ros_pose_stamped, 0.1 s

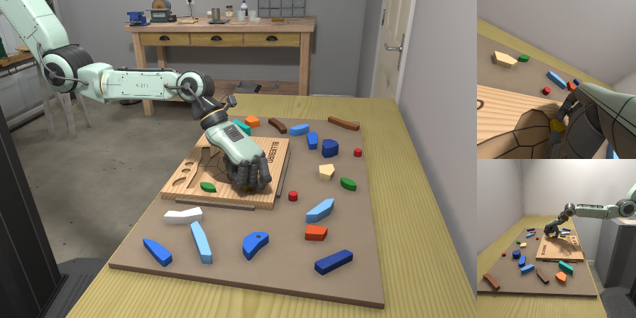R 708 -205 36, 3 -3 -100, 75 -66 5, 10, tips 22 35 129, 24 75 131, 8 54 76, -14 52 67. Base. Camera 747 -948 509, -7 88 -47, 100 6 -4
pose: {position: {x: 0.7085, y: -0.2051, z: 0.0359}, orientation: {x: 0.911, y: 0.413, z: 0.008, w: 0.023}}
gripper: {position: 0.0103}
thumb: {thumb_x: 0.0224, thumb_y: 0.0349, thumb_z: 0.1290}
index: {index_x: 0.0240, index_y: 0.0749, index_z: 0.1310}
middle: {middle_x: 0.0082, middle_y: 0.0537, middle_z: 0.0758}
ring: {ring_x: -0.0136, ring_y: 0.0519, ring_z: 0.0671}
base: {forward: 0.0000, left: 0.0000, turn_left: 0.000}

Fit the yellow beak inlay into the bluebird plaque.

pose: {position: {x: 0.7085, y: -0.2051, z: 0.0348}, orientation: {x: 0.910, y: 0.413, z: 0.008, w: 0.023}}
gripper: {position: 0.0101}
thumb: {thumb_x: 0.0224, thumb_y: 0.0340, thumb_z: 0.1290}
index: {index_x: 0.0240, index_y: 0.0759, index_z: 0.1310}
middle: {middle_x: 0.0082, middle_y: 0.0538, middle_z: 0.0758}
ring: {ring_x: -0.0136, ring_y: 0.0520, ring_z: 0.0672}
